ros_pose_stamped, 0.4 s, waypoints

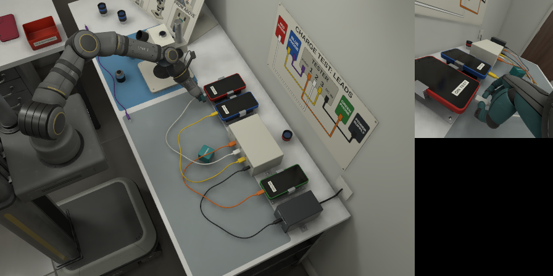R 594 81 41, 41 3 -91, 0 -100 -3, 1, tips 14 30 91, 15 51 92, 6 38 52. Base. Camera 216 -747 1300, 22 45 -87, 90 -43 0
pose: {position: {x: 0.5935, y: 0.0811, z: 0.0406}, orientation: {x: -0.978, y: 0.003, z: -0.209, w: 0.015}}
gripper: {position: 0.0014}
thumb: {thumb_x: 0.0145, thumb_y: 0.0303, thumb_z: 0.0906}
index: {index_x: 0.0149, index_y: 0.0508, index_z: 0.0920}
middle: {middle_x: 0.0056, middle_y: 0.0379, middle_z: 0.0524}
base: {forward: 0.0000, left: 0.0000, turn_left: 0.000}

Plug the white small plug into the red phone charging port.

pose: {position: {x: 0.5987, y: 0.0813, z: 0.0391}, orientation: {x: -0.978, y: 0.005, z: -0.210, w: 0.014}}
gripper: {position: 0.0000}
thumb: {thumb_x: 0.0197, thumb_y: 0.0565, thumb_z: 0.0690}
index: {index_x: 0.0223, index_y: 0.0244, index_z: 0.0688}
middle: {middle_x: 0.0056, middle_y: 0.0374, middle_z: 0.0528}
